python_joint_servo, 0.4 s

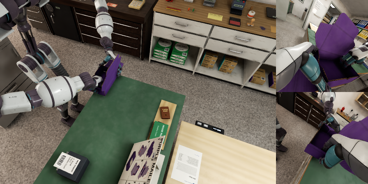R joints 80 52 -98 111 90 -44 -38, 512 -102 877, -1 -6 -100, 0 100 -6, 5, tips 22 48 151, 30 73 152, 6 74 152. L joints 46 63 -82 114 111 8 15, 501 94 875, -3 -89 -45, -100 2 2, 119, tips 20 21 147, 30 -142 146, 6 -136 153. Torso joints 553. Base. Camera 1019 -703 1879, -19 56 -81, 93 36 3
right.servo_j([1.396, 0.902, -1.708, 1.940, 1.574, -0.771, -0.663])
right.gripper.move(0.005)
right.move_thumb(0.022, 0.048, 0.151)
right.move_index(0.030, 0.073, 0.152)
right.move_middle(0.006, 0.074, 0.152)
left.servo_j([0.810, 1.102, -1.431, 1.992, 1.931, 0.136, 0.267])
left.gripper.move(0.119)
left.move_thumb(0.020, 0.021, 0.147)
left.move_index(0.030, -0.142, 0.146)
left.move_middle(0.006, -0.136, 0.153)
torso.move(0.553)
base.move(0.000, 0.000, 0.000)

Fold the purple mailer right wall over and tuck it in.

right.servo_j([1.386, 0.894, -1.708, 1.929, 1.570, -0.764, -0.668])
right.gripper.move(0.000)
right.move_thumb(0.024, 0.068, 0.144)
right.move_index(0.030, 0.064, 0.150)
right.move_middle(0.006, 0.070, 0.151)
left.servo_j([0.821, 1.098, -1.441, 1.990, 1.945, 0.132, 0.261])
left.move_thumb(0.021, 0.018, 0.148)
left.move_index(0.030, -0.140, 0.147)
left.move_middle(0.005, -0.127, 0.154)
